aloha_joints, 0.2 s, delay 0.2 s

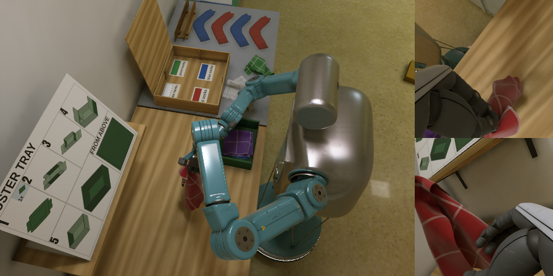R joints 55 20 -64 116 32 -39 99, 428 147 216, -23 92 -31, 97 24 0, 35, tips 15 22 125, 21 72 126, 4 72 125. L joints 132 49 -90 111 117 -103 -120, 445 228 352, 64 -6 -77, 77 -7 64, 0, tips 16 -42 123, 22 -48 125, 6 -43 123. Torso joints 253. Base. Camera 283 638 1256, 13 -50 -85, -97 -25 0
[2.307, 0.859, -1.578, 1.941, 2.035, -1.793, -2.095, 0.00, 0.016, -0.042, 0.123, 0.022, -0.048, 0.125, 0.006, -0.043, 0.123, 0.965, 0.344, -1.119, 2.025, 0.560, -0.679, 1.734, 0.37, 0.015, 0.022, 0.125, 0.021, 0.072, 0.126, 0.004, 0.072, 0.125, 0.253, 0.000, 0.000, 0.000]

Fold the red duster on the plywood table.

[2.307, 0.859, -1.578, 1.941, 2.035, -1.793, -2.095, 0.01, 0.018, -0.068, 0.111, 0.019, -0.029, 0.116, 0.005, -0.038, 0.120, 0.954, 0.324, -1.122, 2.009, 0.543, -0.677, 1.732, 0.30, 0.015, 0.028, 0.124, 0.021, 0.067, 0.125, 0.004, 0.071, 0.125, 0.253, 0.000, 0.000, 0.000]
